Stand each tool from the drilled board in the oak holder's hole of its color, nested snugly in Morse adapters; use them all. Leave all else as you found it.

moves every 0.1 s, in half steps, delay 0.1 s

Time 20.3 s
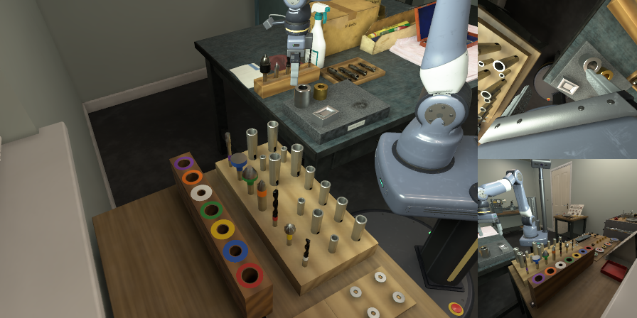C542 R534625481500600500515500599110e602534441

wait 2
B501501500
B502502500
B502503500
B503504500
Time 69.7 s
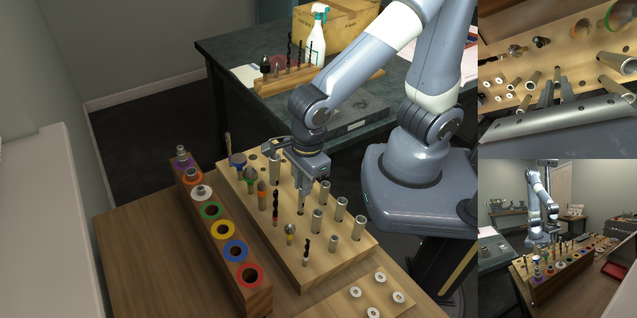C542 R528645382500600499454501589018e587534407

R538422522
R549436527
R551458528502502501500
R548478525
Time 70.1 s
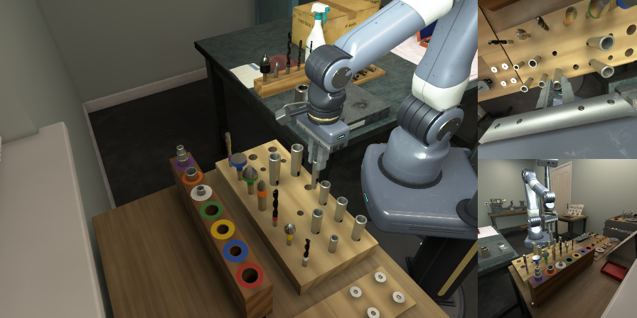C542 R537630387499600499454500589018e604531415

R533494519500500500500
R519502512
R508506505
R503506502
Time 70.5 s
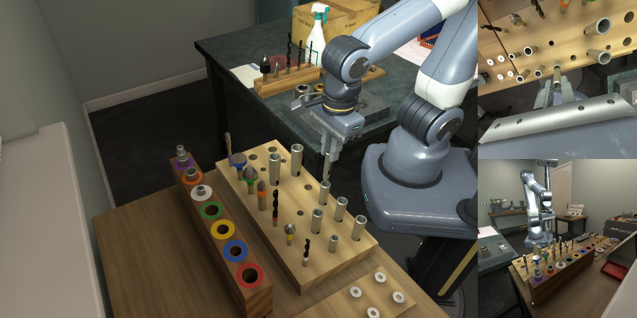C542 R543629390499600499455500589018e614531418

hold
hold
hold
R502506501
R502512501
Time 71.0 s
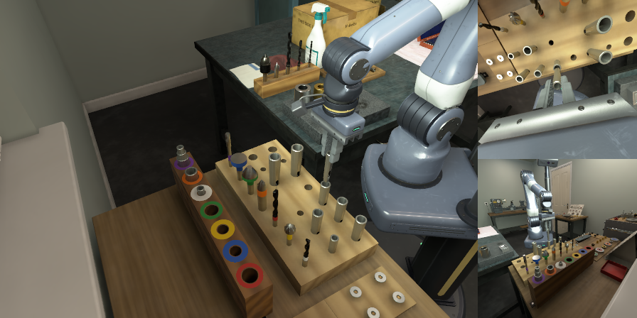C542 R543629390499600500455500589018e613531418

R502516501
R499520502
R499534502
R500552500
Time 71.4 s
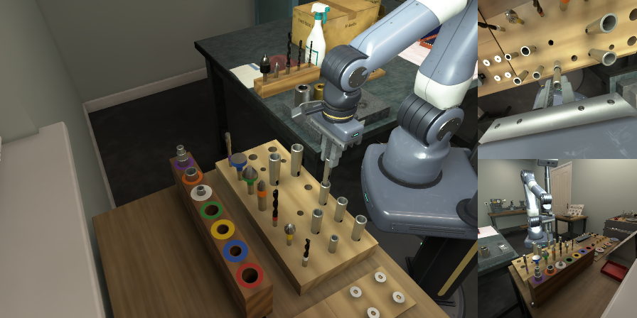C542 R543635390499600500455500589018e610531417

R500570500
R499578502
R501556503
R502528501
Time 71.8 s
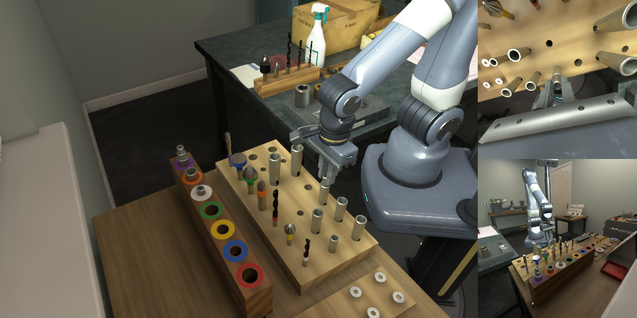C542 R543649390500600500455500589018e601531413

R502510501
hold
hold
R500504500498500499507
R500502500498500499521
